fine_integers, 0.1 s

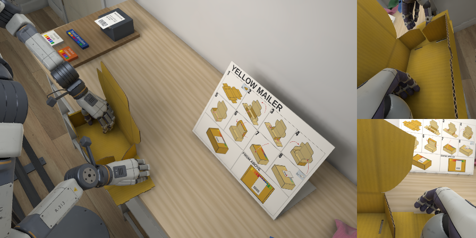R 327 -201 903, 33 37 -87, 87 -47 13, 64, tips 15 9 124, 21 88 125, 4 89 125, -12 91 122, -27 90 109. L 334 38 877, 1 0 -100, -41 91 0, 53, tips 15 -13 124, 21 -80 126, 4 -82 125, -13 -82 122, -27 -84 109. Base. Camera 72 -798 1907, 38 51 -77, 80 -60 0
32734,-20104,90273,-24651,-15318,-7447,6407,1523,933,12444,2058,8786,12539,423,8893,12511,-1217,9109,12165,-2721,9033,10876,33389,3795,87740,-6649,30630,-49,5348,1520,-1258,12439,2105,-8048,12557,393,-8164,12541,-1289,-8227,12168,-2750,-8367,10923,0,0,0

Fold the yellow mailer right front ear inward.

31613,-21811,90309,-23917,-15371,-7721,7802,1510,-52,12361,2051,9292,12503,425,9326,12508,-1222,9453,12163,-2766,9460,10660,33306,4324,86498,-6663,30691,360,5615,1234,-1300,12435,2115,-8499,12589,397,-8235,12695,-1292,-8229,12171,-2760,-8361,10924,9,13,-3
